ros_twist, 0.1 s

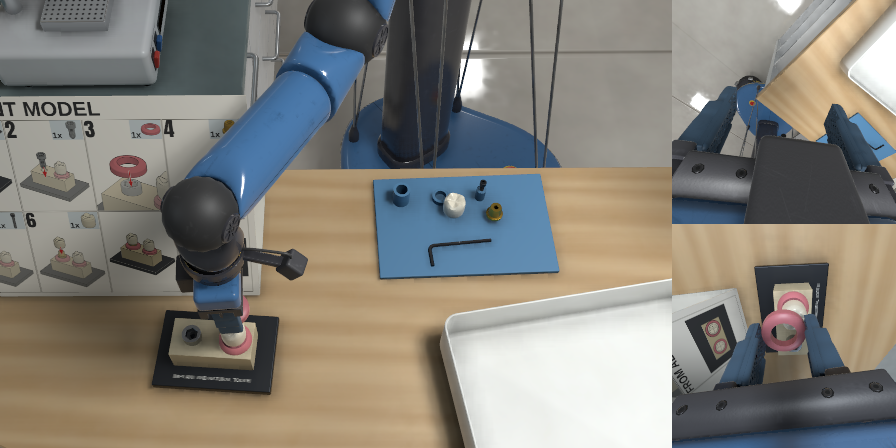R 339 -693 137, 0 1 -100, 86 -50 -1, 42. L 638 -2 267, 0 0 -100, 0 -100 0, 94. Base. Camera 758 -809 1039, -42 28 -86, 56 83 -1

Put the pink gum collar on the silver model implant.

right_twist: {linear: {x: -0.070, y: -0.146, z: -0.084}, angular: {x: 0.00, y: 0.00, z: 0.00}}
right_gripper: {position: 0.032}
left_twist: {linear: {x: 0.000, y: 0.000, z: 0.000}, angular: {x: 0.00, y: 0.00, z: 0.00}}
left_gripper: {position: 0.094}
cmd_vel: {linear: {x: 0.000, y: 0.000}, angular: {z: 0.00}}
